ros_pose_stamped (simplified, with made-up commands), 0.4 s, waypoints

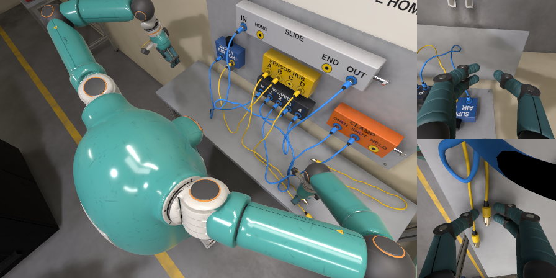R 346 -372 780, 2 -4 -100, 98 -19 2, 25, tips 0 -22 146, 12 20 146, -12 20 147. L 341 329 1058, 13 0 -99, 0 100 0, 25, tips 0 22 145, 12 -20 146, -12 -21 146. Base. Camera 11 -368 1675, 26 44 -86, 72 -68 -13
right_pose: {position: {x: 0.3462, y: -0.3721, z: 0.7798}, orientation: {x: 0.770, y: 0.638, z: -0.007, w: 0.021}}
right_gripper: {position: 0.0248}
right_thumb: {thumb_x: 0.0000, thumb_y: -0.0218, thumb_z: 0.1459}
right_index: {index_x: 0.0115, index_y: 0.0201, index_z: 0.1462}
right_middle: {middle_x: -0.0115, middle_y: 0.0201, middle_z: 0.1467}
left_pose: {position: {x: 0.3409, y: 0.3287, z: 1.0581}, orientation: {x: 0.001, y: 0.998, z: -0.001, w: 0.066}}
left_gripper: {position: 0.0248}
left_thumb: {thumb_x: 0.0000, thumb_y: 0.0216, thumb_z: 0.1452}
left_index: {index_x: 0.0115, index_y: -0.0199, index_z: 0.1462}
left_middle: {middle_x: -0.0115, middle_y: -0.0207, middle_z: 0.1461}
base: {forward: 0.0000, left: 0.0000, turn_left: 0.000}

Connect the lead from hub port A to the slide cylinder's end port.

right_pose: {position: {x: 0.3462, y: -0.3722, z: 0.7731}, orientation: {x: 0.769, y: 0.639, z: -0.006, w: 0.022}}
right_gripper: {position: 0.0164}
right_thumb: {thumb_x: 0.0000, thumb_y: -0.0178, thumb_z: 0.1456}
right_index: {index_x: 0.0115, index_y: 0.0166, index_z: 0.1462}
right_middle: {middle_x: -0.0115, middle_y: 0.0156, middle_z: 0.1467}
left_pose: {position: {x: 0.3414, y: 0.3284, z: 1.0577}, orientation: {x: 0.001, y: 0.998, z: -0.001, w: 0.066}}
left_gripper: {position: 0.0249}
left_thumb: {thumb_x: 0.0000, thumb_y: 0.0212, thumb_z: 0.1452}
left_index: {index_x: 0.0115, index_y: -0.0198, index_z: 0.1461}
left_middle: {middle_x: -0.0115, middle_y: -0.0209, middle_z: 0.1461}
base: {forward: 0.0001, left: 0.0000, turn_left: 0.000}
